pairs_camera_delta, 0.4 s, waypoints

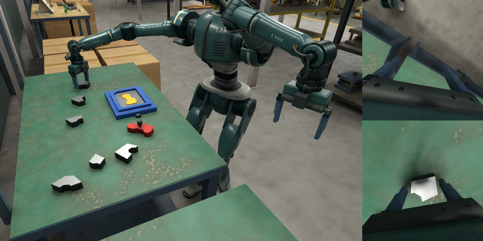R -566 -214 1446, -2 83 56, 35 -51 78, 81. L 331 15 726, -1 84 54, 72 38 -58, 110. Base. Camera 632, 1 -84 -54

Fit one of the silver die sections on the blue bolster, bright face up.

R: position x=+0 y=+1 z=+0 rotation rx=-0.1 ry=-0.1 rz=+0.0 grip=-40 | L: position x=+0 y=+0 z=+0
